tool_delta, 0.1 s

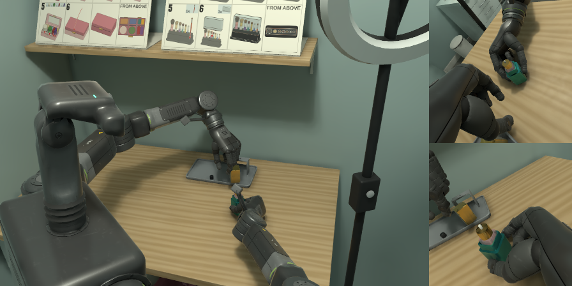R 36 788 990, -51 50 70, 81 0 59, 16, tips 15 25 125, 15 68 125, 7 45 63, -10 43 55, -22 42 51. L -5 712 1085, -5 100 -4, -67 0 74, 15, tips 15 -26 124, 15 -67 125, 7 -44 74, -10 -40 66, -22 -39 59. Base. Camera 1616, -2 49 87, 100 5 0

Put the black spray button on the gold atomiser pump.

R498500501500500500485t499521494i503479493m500499500r500500500l500500500 L492524507501502481501t500500500i500499500m499500499r500500500l500500500 B500500500
